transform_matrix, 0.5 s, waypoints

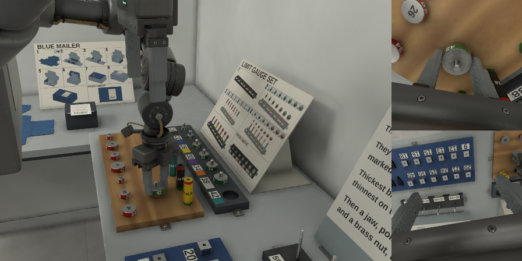R 311 -155 386, 0 0 -100, 0 100 0, 110. L 406 102 27, 0 0 -100, 91 42 0, 41. Base. Camera 172 -652 540, 37 83 -41, 92 -40 3
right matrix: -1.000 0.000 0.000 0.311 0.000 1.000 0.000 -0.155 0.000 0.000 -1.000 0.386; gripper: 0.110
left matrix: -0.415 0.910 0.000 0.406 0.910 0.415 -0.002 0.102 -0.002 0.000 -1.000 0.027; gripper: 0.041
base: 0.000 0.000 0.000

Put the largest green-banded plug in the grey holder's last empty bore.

right matrix: -1.000 0.000 0.000 0.311 0.000 1.000 0.000 -0.154 0.000 0.000 -1.000 0.386
left matrix: -0.418 0.908 0.003 0.433 0.908 0.418 0.000 0.090 -0.001 0.003 -1.000 0.106; gripper: 0.032
base: 0.001 0.000 -0.001
